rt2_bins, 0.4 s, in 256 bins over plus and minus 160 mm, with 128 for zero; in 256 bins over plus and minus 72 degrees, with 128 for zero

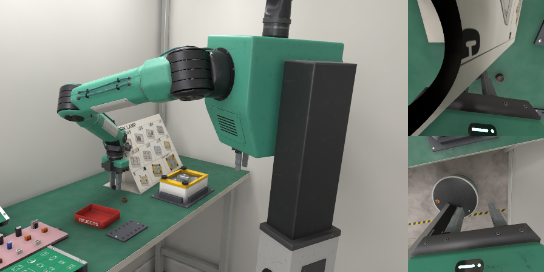R 344 -150 180, 0 0 -100, 50 -87 0, 56. L 650 255 45, 1 0 -100, -89 -45 -1, 24. Base. Camera -737 696 635, 83 -51 -24, -51 -86 6

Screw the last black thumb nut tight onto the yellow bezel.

0 128 128 128 128 128 128 126 105 97 151 128 128 177 253 128 128 128
